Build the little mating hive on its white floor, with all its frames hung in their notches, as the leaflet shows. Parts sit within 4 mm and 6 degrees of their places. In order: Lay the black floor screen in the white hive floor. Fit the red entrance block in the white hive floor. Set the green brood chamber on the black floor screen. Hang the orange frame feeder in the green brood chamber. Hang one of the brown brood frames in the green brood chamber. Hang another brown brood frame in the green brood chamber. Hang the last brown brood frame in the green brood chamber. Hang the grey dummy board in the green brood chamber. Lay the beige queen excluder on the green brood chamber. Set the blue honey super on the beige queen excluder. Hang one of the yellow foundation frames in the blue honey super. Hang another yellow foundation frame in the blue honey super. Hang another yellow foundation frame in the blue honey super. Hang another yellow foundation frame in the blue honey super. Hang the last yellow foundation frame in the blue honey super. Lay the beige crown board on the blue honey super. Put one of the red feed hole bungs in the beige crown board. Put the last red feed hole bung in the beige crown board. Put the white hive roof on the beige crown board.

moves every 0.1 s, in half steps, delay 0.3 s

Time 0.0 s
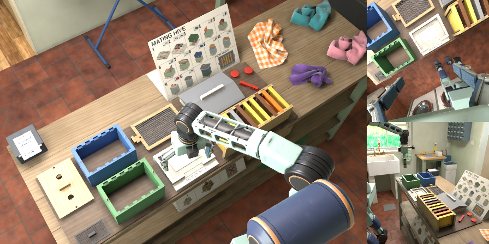C559 R505810401501600501594499534138e575717351

hold
B504500506
B513501520
B525502538
B535503552
B540503560
B539503559
B534503552
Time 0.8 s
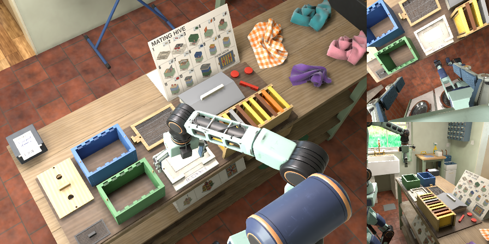C559 R497810400500600501591499541138e572717355

B525502538
B512501519
hold
hold
hold
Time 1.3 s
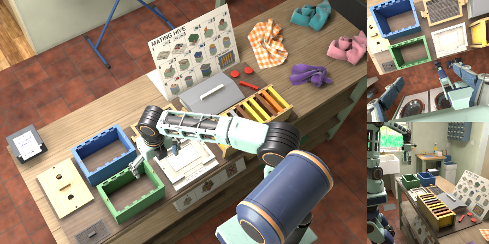C559 R478810398501600501582499557138e559717368

hold
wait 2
R498500500
R484494504502498502500
R455480513509492507500
R420462521516486514500
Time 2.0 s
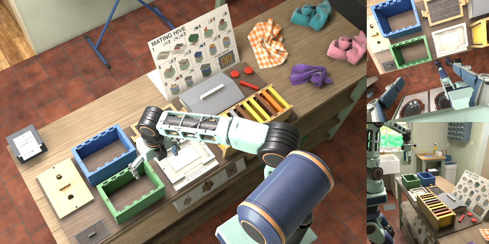C559 R479810397500600501582499557138e559717368

R390448523521482519500
R372436522523480521500
R369432514524480523500
R382434506522482523500e456514493
R409444502517486520500
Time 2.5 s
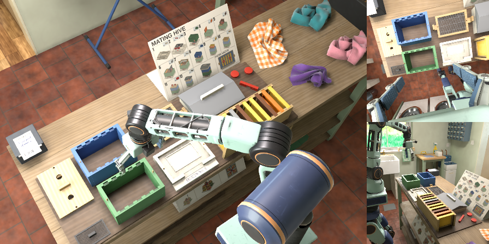C559 R460801402489599512575500566138e550720370

R443464499512492514500
R474484500
hold
hold
hold
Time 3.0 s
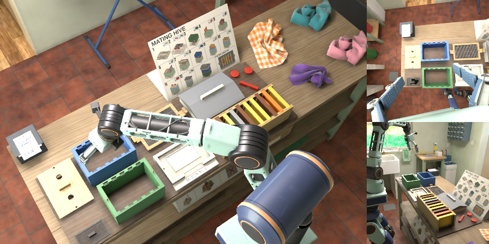C559 R435787403473593525567500574138e541723369

R499508496500494500460
R496520488500490498460
R490536477497482496460
R485554468495472495460
R484566462495468493460
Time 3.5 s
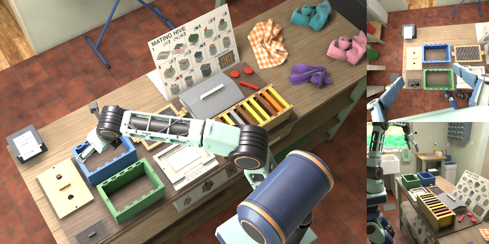C559 R435788403472593524565500576135e542723369

R483568458495464491460
R483570456495464491460
R483572456496464490460
R483574456496462490472
R483574456496462490500
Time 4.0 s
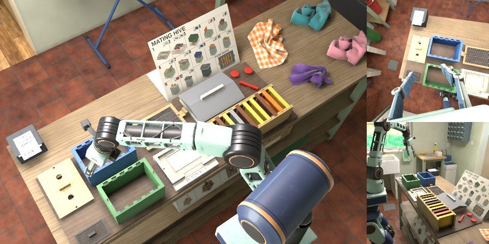C559 R431804393473596512541500591067e536725371

R483574456498464490500
R483574456498464490500
R481574456498462490500
R481576458500462490500
R483576456503464491500
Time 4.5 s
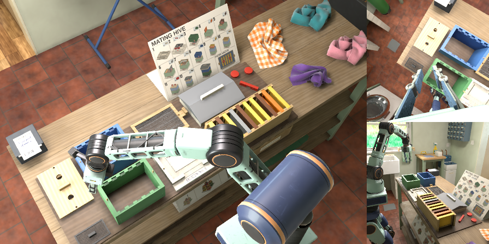C559 R426824381480598502508500600032e524733374

R483576454503464491500
R483576456503464491500
R483580458502462490500
R483582456503462491500
R483584458505464493500
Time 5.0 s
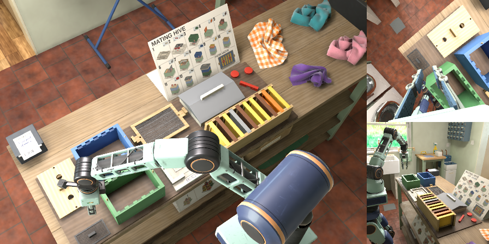C559 R422843370489599498477499597032e512742374

R487576466503472493500
R490562475503478495500
R494542487
R499524496
R500510500
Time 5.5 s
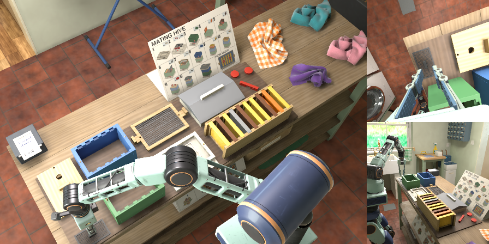C559 R418865359499600499447500585032e499759371

hold
hold
hold
hold
R502510500
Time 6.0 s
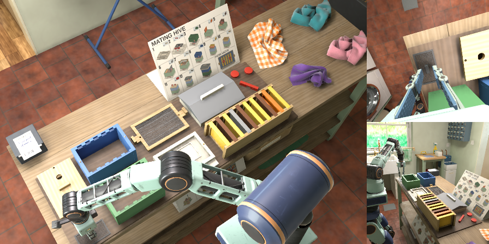C559 R417871358499600500443500582032e496763369

R506522499
R504528499
R500526500
R500520500
R500510500
hold
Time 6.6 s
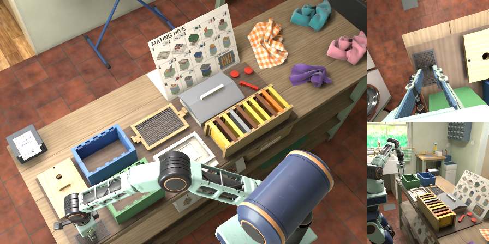C559 R418876358499600500443500582032e495764370

R500502500
R500502500500500500468
R500500500
hold
hold
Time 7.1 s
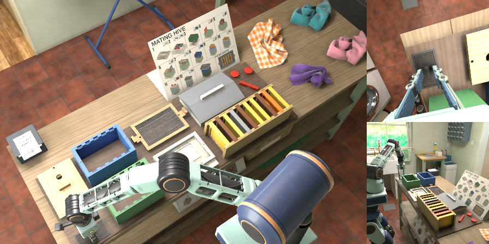C559 R418878357499600500443500582029e495765370

hold
hold
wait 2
R500488500
R500472500
R502446500
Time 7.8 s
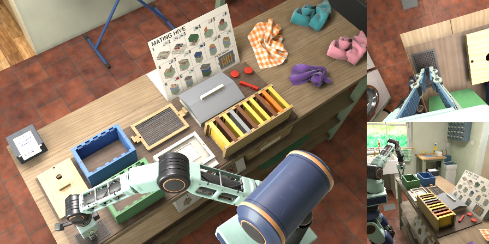C559 R418878358499600500443500582011e495765370

R504424501
R509406507
R514398512
R521398521
R529400528
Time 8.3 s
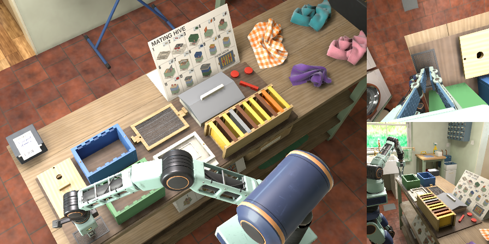C559 R418867358499600500443500582011e498759370

R538408537
R548418545
R557432556
R567446564
R572464570
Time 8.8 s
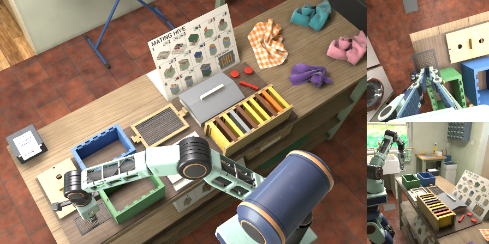C559 R426838365499600500443499582011e513741374

R574478573
R576492575
R576500575
R576508575
R576514573
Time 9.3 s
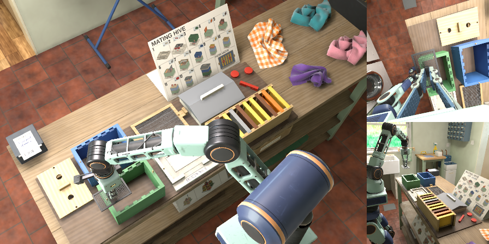C559 R443827381499600500442499582011e528731378

R575520575500500500500
R574524573
R576526573
R574528571
R572534572
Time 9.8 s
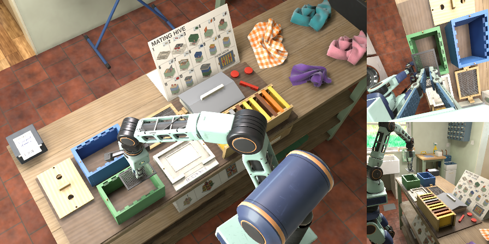C559 R466830404498600500442499582011e545723382

R572538572
R572544570
R569548566
R562558563
R558568558
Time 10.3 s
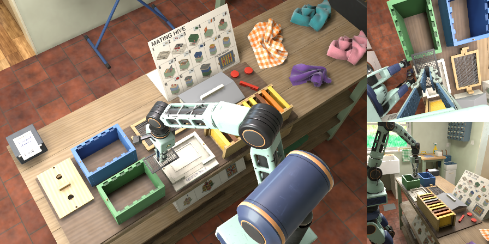C559 R486839423499600499442500582011e551722386

R546580546
R534586533
R519580519
R507564507
R502542502
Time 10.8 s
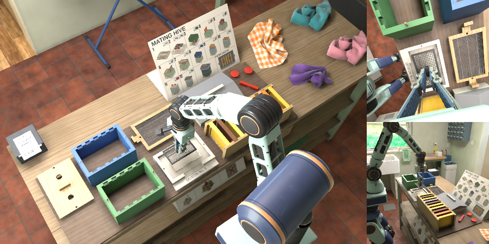C559 R500855437499600499442500581011e550726395

R500524500
hold
hold
R500500500
hold
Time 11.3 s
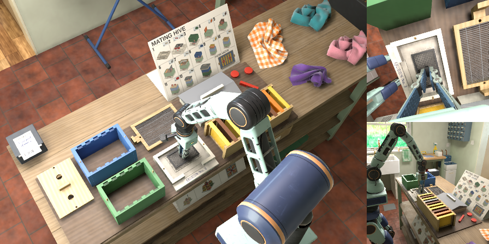C559 R503871439499600499442500582011e545732403

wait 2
R502502498
R501506496500500498500
R501510496
R500514498502500498500
R502514500
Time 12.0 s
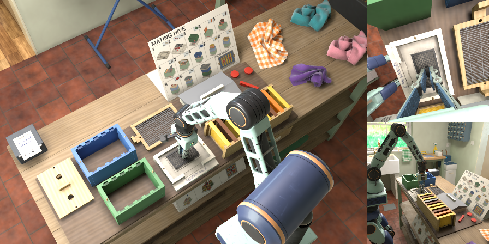C559 R503871439499600500442500582011e544732403

R502508500500500500500
R500502500
hold
hold
R500502500500500500513
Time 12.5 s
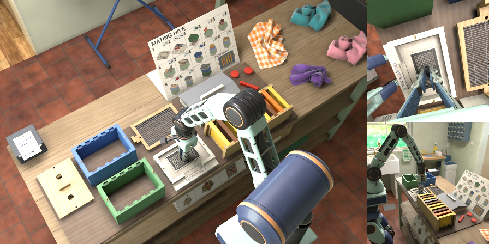C559 R503874438500600500442500581011e543733404

R500500500
hold
hold
hold
hold
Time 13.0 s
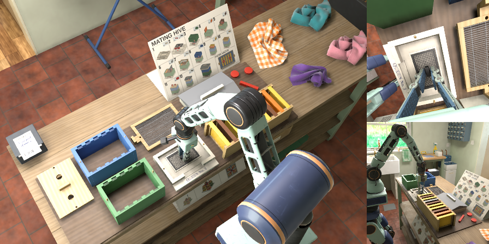C559 R503874438500600500442500581024e543733404

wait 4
R500486500
R500470502
R505444505500508500500
R512424514500518500508
R528420536500526500500
R543428558498530500500
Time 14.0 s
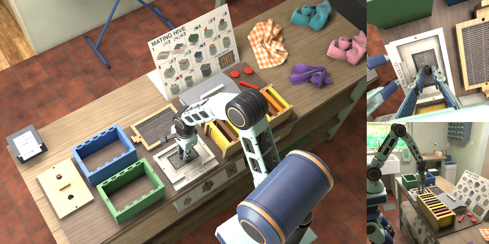C559 R503870439500600500443500582024e546730401

R558444574498530500500
R566460583500530500500
R568476587500530498500e511506521
R566486587500528498500e505512530
R567492591500526500500
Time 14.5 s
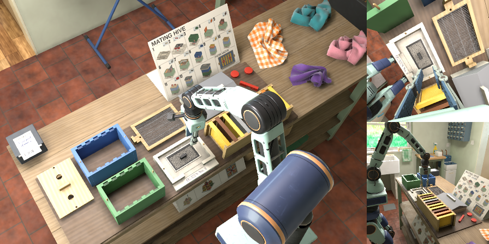C559 R514851453499600500465500594032e556725397

R571496590500526500500
R570500588500524500500
R568502588502524500500
R568506588502524500500
R566508589502522500500
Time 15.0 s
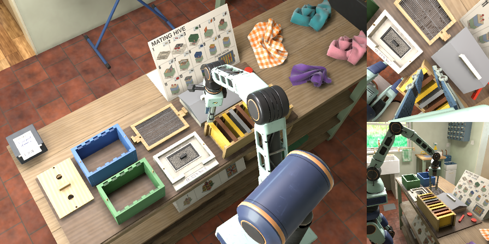C559 R533848476500600499490501600032e559730409

R568510588502522500500
R568512588502524500500
R568516587502524500500
R568520588502522500500
R566526587502520500500
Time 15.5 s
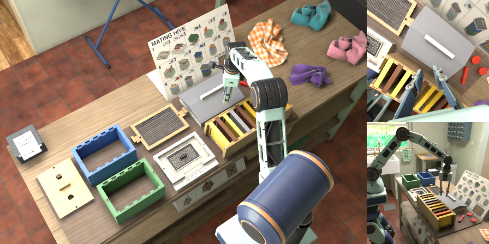C559 R550850498499600499510501600032e562738421

R564532585502522500500
R561542582502522500500
R556552574502518500500
R541560554502512500500
R523558533502508500500
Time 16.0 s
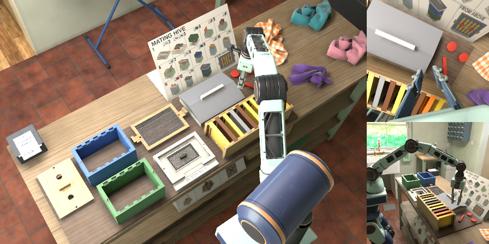C559 R568856521499600499531501595032e568757438

R508542515
R501526506
R498510502
hold
hold
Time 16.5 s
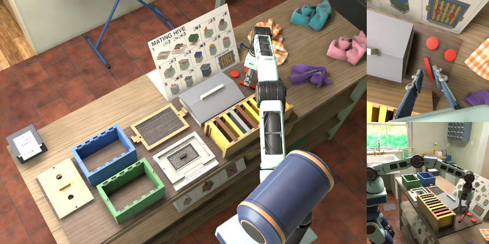C559 R578870533499600499541501591032e574779448

R500500500
hold
hold
hold
R506506497
R509512495
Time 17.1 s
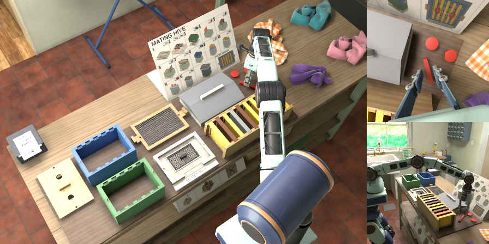C559 R578871534499600500541501591032e574779449

R509520495
R508526497
R504526499
R502518500
R500510500
R500506500
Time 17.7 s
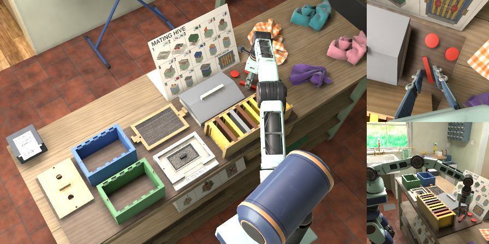C559 R580876533499600500541501591032e575780449

hold
hold
R500500500502502498468
hold
R500500500500500500500
